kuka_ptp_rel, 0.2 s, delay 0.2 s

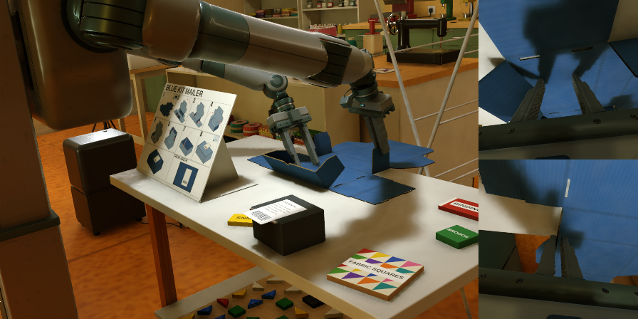R joints 71 6 -81 45 59 -67 42, 841 -68 69, 32 0 -95, 0 100 0, 11. L joints 73 27 -103 62 117 -49 -69, 711 110 19, 0 -50 -86, 100 0 0, 56. Torso joints 775. Base. Camera -246 -1100 516, 49 82 -29, 84 -54 -10

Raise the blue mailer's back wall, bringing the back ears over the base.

R: GRIP(6.7)
L: GRIP(56.0)
